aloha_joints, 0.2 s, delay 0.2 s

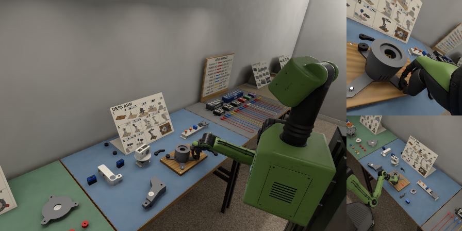R joints -5 36 118 -92 62, 425 -393 40, 1 -6 -100, 61 -79 6, 4, tips 2 33 124, 23 60 126, 7 45 69, -10 41 62. Torso joints 700. Base. Camera 156 584 826, 36 -81 -46, -90 -43 6
[-0.087, 0.629, 2.056, -1.600, 1.085, 0.04, 0.002, 0.033, 0.124, 0.023, 0.060, 0.126, 0.007, 0.045, 0.069, -0.010, 0.041, 0.062, 0.700, 0.000, 0.000, 0.000]

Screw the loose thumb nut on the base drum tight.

[-0.083, 0.626, 2.057, -1.609, 1.083, 0.00, 0.018, 0.042, 0.122, 0.017, 0.051, 0.123, 0.007, 0.045, 0.068, -0.010, 0.041, 0.061, 0.700, 0.000, 0.000, -0.001]
